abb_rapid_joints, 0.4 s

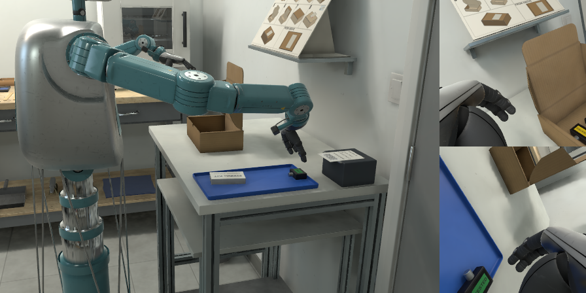R joints 75 47 -71 50 116 -64 -102, 608 -370 1000, 37 -4 -93, 10 99 0, 63, tips 15 7 125, 21 85 126, 4 86 126. L joints 9 65 6 120 86 -55 13, 446 291 1113, 11 -47 -88, -93 27 -26, 80, tips 15 1 124, 21 -94 125, 4 -94 126. Torso joints 383. Base. Camera -84 -1526 1442, 34 89 -30, 93 -35 1
T_ROB_R: MoveAbsJ [75.0,47.4,-71.4,49.7,116.2,-64.5,-101.7], vmax, fine, tool0;
T_ROB_R: g_MoveTo 63.1;
T_ROB_R: Set_thumb [14.9,7.4,124.6];
T_ROB_R: Set_index [21.3,85.4,125.6];
T_ROB_R: Set_middle [4.0,85.5,125.5];
T_ROB_L: MoveAbsJ [8.6,65.1,5.6,119.8,86.1,-54.8,13.5], vmax, fine, tool0;
T_ROB_L: g_MoveTo 80.2;
T_ROB_L: Set_thumb [15.2,1.0,124.3];
T_ROB_L: Set_index [21.2,-94.1,125.4];
T_ROB_L: Set_middle [4.1,-94.2,125.7];
Set_torso [382.6];
Set_base [0.0,0.0,0.0];

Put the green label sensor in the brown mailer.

T_ROB_R: MoveAbsJ [72.6,45.7,-73.6,46.9,119.0,-61.4,-105.5], vmax, fine, tool0;
T_ROB_R: g_MoveTo 72.9;
T_ROB_R: Set_thumb [14.9,2.4,124.6];
T_ROB_R: Set_index [21.3,90.3,125.6];
T_ROB_R: Set_middle [4.0,90.4,125.5];
T_ROB_L: g_MoveTo 80.5;
T_ROB_L: Set_thumb [15.0,1.0,124.3];
T_ROB_L: Set_index [21.2,-94.6,125.7];
T_ROB_L: Set_middle [4.1,-94.0,125.7];
Set_base [-0.1,0.2,0.0];
